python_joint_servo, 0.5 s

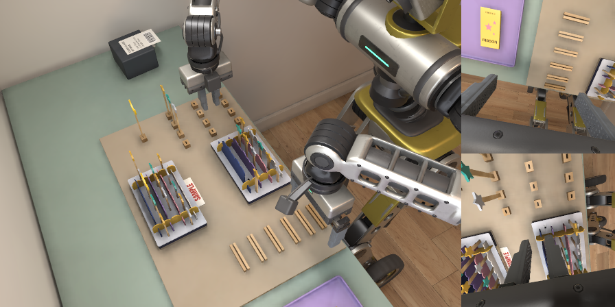R joints 117 46 -111 107 -73 83 -33, 424 -194 169, 0 1 -100, -100 1 0, 20. L joints 118 50 -102 109 -70 93 -124, 404 207 221, 0 0 -100, -2 -100 0, 110. Torso joints 379. Base. Camera 684 481 920, -24 -55 -80, -88 47 -6
right.servo_j([2.035, 0.803, -1.941, 1.866, -1.271, 1.453, -0.574])
right.gripper.move(0.020)
left.servo_j([2.059, 0.879, -1.780, 1.902, -1.227, 1.630, -2.157])
left.gripper.move(0.110)
torso.move(0.379)
base.move(0.000, 0.000, 0.000)

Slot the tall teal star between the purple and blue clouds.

right.servo_j([2.007, 0.873, -1.944, 1.554, -1.295, 1.543, -0.936])
